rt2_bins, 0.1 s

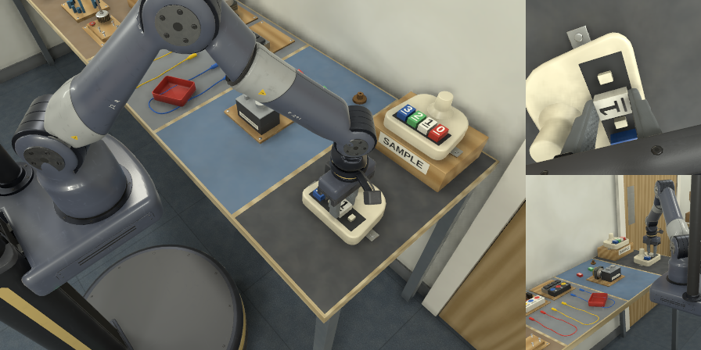R 447 -350 54, 0 0 -100, -100 1 0, 35. Base. Camera 40 -649 790, 36 51 -78, 77 -64 -6

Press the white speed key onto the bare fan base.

0 128 128 126 128 128 128 255 128 128 128
